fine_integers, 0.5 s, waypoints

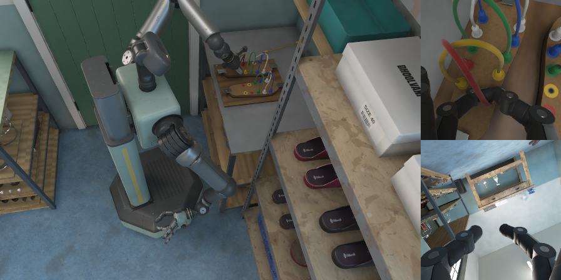R -78 -311 411, -99 9 -7, -11 -95 30, 22, tips 0 -21 145, 23 103 129, 0 19 147, -23 103 129. L 571 135 846, 56 10 -82, 0 -99 -12, 0, tips 0 8 141, 23 -88 141, 0 -2 140, -23 -89 140. Base. Camera -141 -899 2089, 26 47 -84, 90 -42 4
-7835,-31085,41144,21547,-4353,-20383,2212,0,-2069,14485,2303,10294,12891,0,1913,14653,-2303,10278,12906,57099,13487,84615,-28917,573,-8914,0,0,850,14120,2303,-8809,14064,0,-201,14021,-2303,-8938,13977,0,0,0

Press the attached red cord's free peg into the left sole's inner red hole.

-7851,-31073,41150,21556,-4363,-20365,2212,0,-2084,14481,2303,10292,12904,0,1924,14648,-2303,10278,12921,57023,13574,84480,-28914,580,-8864,0,0,-467,13541,2303,-10036,13124,0,1710,13017,-2303,-10030,13093,-9,4,2
